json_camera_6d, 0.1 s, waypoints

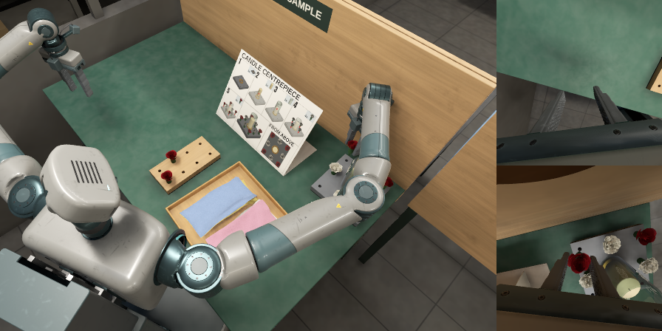R 382 -68 1188, -1 54 84, 35 79 -50, 43. L -601 -272 1166, -1 54 84, 92 33 -20, 61. Base. Camera 1078, 1 -54 -84
{"right": {"position": [0.382, -0.068, 1.188], "rotation": [0.938, -0.287, 0.192, 0.346, 0.792, -0.504], "gripper": 0.043}, "left": {"position": [-0.601, -0.272, 1.166], "rotation": [0.385, -0.774, 0.502, 0.923, 0.329, -0.200], "gripper": 0.061}, "base": [0.000, 0.000, 0.000]}

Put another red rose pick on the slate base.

{"right": {"position": [0.382, -0.066, 1.190], "rotation": [0.941, -0.284, 0.187, 0.340, 0.795, -0.503], "gripper": 0.042}, "left": {"position": [-0.602, -0.272, 1.167], "rotation": [0.393, -0.769, 0.504, 0.920, 0.336, -0.205], "gripper": 0.061}, "base": [0.000, 0.000, 0.000]}
